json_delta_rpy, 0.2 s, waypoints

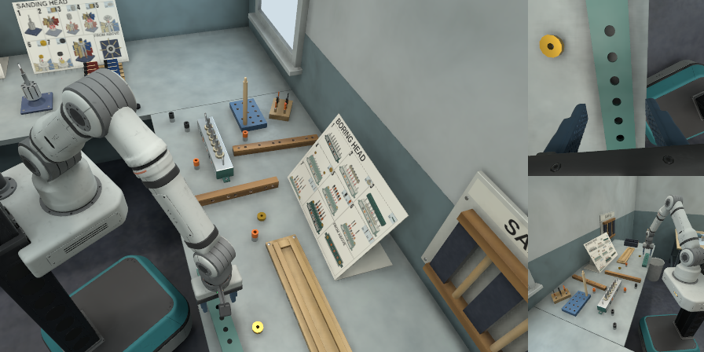R 160 -511 87, 0 0 -100, -91 41 0, 63. Base. Camera -95 -858 1019, 51 45 -73, 69 -72 4

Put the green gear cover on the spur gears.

{"arm": {"position": {"x": -0.2, "y": -1.4, "z": -34.5}, "rotation": {"roll": -0.2, "pitch": 0.0, "yaw": 0.0}}, "base": {"forward": 0.1, "left": 0.0, "turn_left": 0.0}}
